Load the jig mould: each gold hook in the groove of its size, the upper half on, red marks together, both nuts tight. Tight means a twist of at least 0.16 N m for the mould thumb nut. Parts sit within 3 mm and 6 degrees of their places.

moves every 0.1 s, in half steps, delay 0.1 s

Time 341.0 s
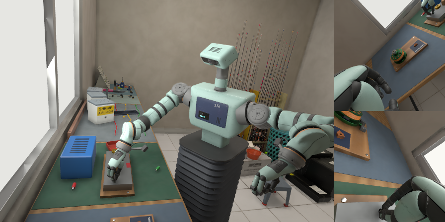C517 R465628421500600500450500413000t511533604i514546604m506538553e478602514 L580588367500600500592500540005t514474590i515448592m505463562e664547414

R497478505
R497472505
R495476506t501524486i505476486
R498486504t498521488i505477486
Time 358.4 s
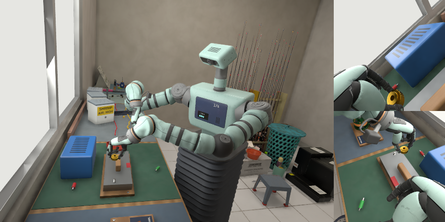C517 R484595474571570508451557434028t513511605i513568606m505536562e459590550 L462608432477596514595519524013t513478604i513442605m505462553e567581420

R481504445509516462500e508512453 L547476493528478535500
R481504445510516460500 L552480493528476535500
R482504443510516460500 L552482493528476535500
R484506444510516460500 L550484492526478534500
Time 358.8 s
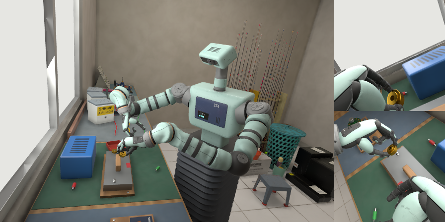C517 R480596461590544503465575445028t513511605i513568606m505536562e461591540 L472603431450582527582535546013t513478604i513442605m505462553e583596416

R484506444509516462500 L550484492526478534500
R484506444509516462500e516506446 L550486492528476535500
R484504444510516460500e520504443 L549486494528476535500
R486504445510516460500 L549486494528476535500
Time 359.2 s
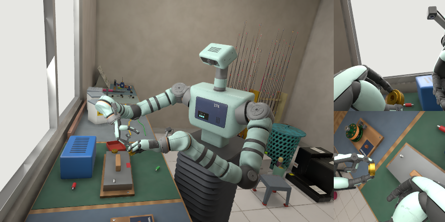C517 R476597448599515495484587454028t513511605i513568606m505536562e464592528 L482599429426560530561542567013t513478604i513442605m505462553e596613425

R490504445510518460500 L549486494528476535500
R501502441509518462500 L546486495526476534500
R513500440510514465500 L546486495526476534500e530552582
R535492448506510477500 L545488494523480531500e529536566
